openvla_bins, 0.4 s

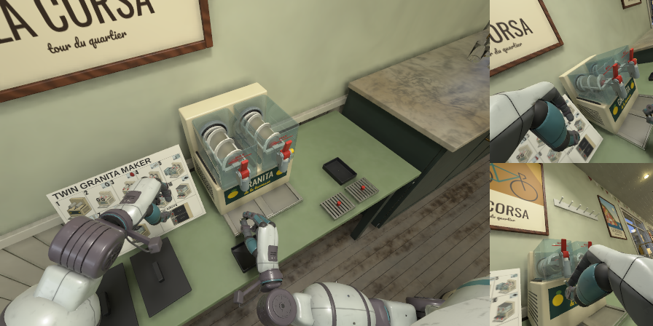R 3 180 761, -48 -33 81, 41 -90 -12, 0, tips 22 49 153, 24 72 155, 9 55 81. L -212 116 654, 13 38 91, 2 92 -39, 12, tips 21 -36 153, 23 -81 155, 9 -54 93. Base. Camera 869, -2 -66 -75

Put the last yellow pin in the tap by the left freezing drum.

153 89 117 174 154 109 0 128 128 128 128 128 128 128 128 128 128 128 128 128 128 128 24 128 128 128 128 128 128 128 128 128 128 128 128
